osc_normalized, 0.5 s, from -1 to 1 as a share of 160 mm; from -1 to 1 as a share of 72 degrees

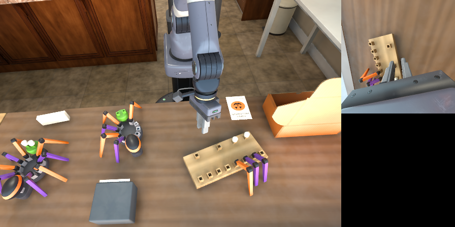R 526 19 120, 27 -3 -96, -89 -40 -23, 20. Base. Camera 876 -65 687, -59 -3 -80, 4 100 -7

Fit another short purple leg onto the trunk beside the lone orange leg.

[0.348, 0.656, -0.055, -0.116, 0.184, 0.691, 0.63, 0.000, 0.000, 0.000]
